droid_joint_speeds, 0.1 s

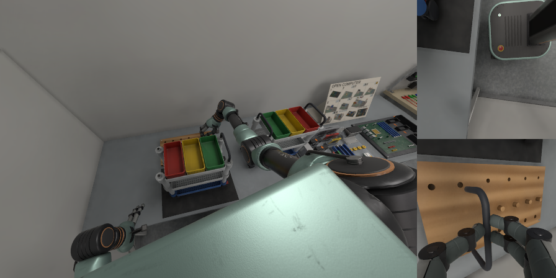R joints 37 9 46 39 -83 -90, 609 -209 123, 7 52 -85, 16 84 52, 3, tips 0 -10 144, 12 11 146, -12 11 146. L joints -36 8 134 16 -96 0, 233 216 137, 3 -16 -99, -99 11 -5, 126, tips 0 102 126, 12 -102 129, -12 -101 130. Torso joints 829. Base. Head -23 55. Camera 118 -28 828, 53 -22 -82, -39 -92 0

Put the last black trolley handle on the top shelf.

[0.34, -0.03, 0.04, 0.03, -0.37, 0.27, 1.00, 0.000, 0.000, 0.000, 0.000, 0.000, 0.000, 0.000, 0.000, 0.000, -0.01, 0.00, 0.00, 0.00, 0.00, 0.00, 0.00, 0.000, 0.000, 0.000, 0.000, 0.000, 0.000, 0.000, 0.000, 0.000, 0.000, 0.000, 0.000, 0.00, 0.00, 0.00]
